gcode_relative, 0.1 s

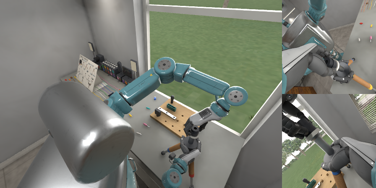R 421 229 233, 8 99 -9, 100 -9 -3, 35, tips 16 21 123, 24 75 124, 6 68 124. L 422 201 342, 0 0 -100, 98 21 0, 35, tips 15 -23 125, 24 -71 125, 6 -75 125. Base. Camera 215 -142 863, -4 76 -65, 100 0 -6

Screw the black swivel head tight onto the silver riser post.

T1 G91 G1 X0.0 Y0.0 Z0.0 A0.0 B0.0 C0.0 S20.6
T2 G91 G1 X0.0 Y0.0 Z0.0 A0.0 B0.0 C0.0 S13.0
T2 M100 (thumb) 1.5 -12.8 -3.9
T2 M100 (index) -1.0 8.8 -1.3
T2 M100 (middle) 0.0 7.5 -2.0
